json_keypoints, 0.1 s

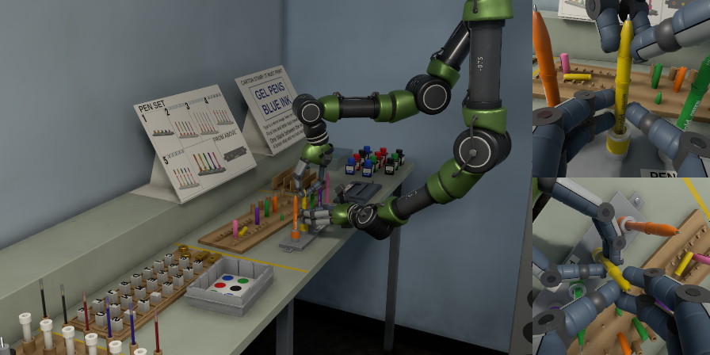R 516 103 987, 22 23 -95, 66 68 32, 0, tips 0 -8 143, 12 10 147, -12 0 143. L 507 108 924, 99 0 -17, 0 -100 0, 6, tips 0 12 145, 12 -12 146, -12 -12 146. Base. Camera -114 1621 1545, 42 -86 -30, -90 -44 0
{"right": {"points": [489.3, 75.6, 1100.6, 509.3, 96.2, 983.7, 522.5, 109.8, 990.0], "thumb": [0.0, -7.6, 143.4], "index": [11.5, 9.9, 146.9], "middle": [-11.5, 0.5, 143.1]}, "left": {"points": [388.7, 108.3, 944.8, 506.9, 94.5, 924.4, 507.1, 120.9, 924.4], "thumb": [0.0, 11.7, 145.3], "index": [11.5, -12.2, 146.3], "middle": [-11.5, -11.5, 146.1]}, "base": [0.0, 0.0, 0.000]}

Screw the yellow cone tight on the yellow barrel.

{"right": {"points": [483.3, 96.1, 1104.2, 503.2, 101.0, 985.5, 522.7, 104.4, 990.7], "thumb": [0.0, 1.9, 139.2], "index": [11.5, -4.0, 140.7], "middle": [-11.5, -2.7, 141.6]}, "left": {"points": [389.2, 108.2, 944.7, 507.4, 97.7, 924.4, 507.5, 117.7, 924.3], "thumb": [0.0, 7.4, 143.8], "index": [11.5, -7.8, 144.7], "middle": [-11.5, -9.1, 145.4]}}
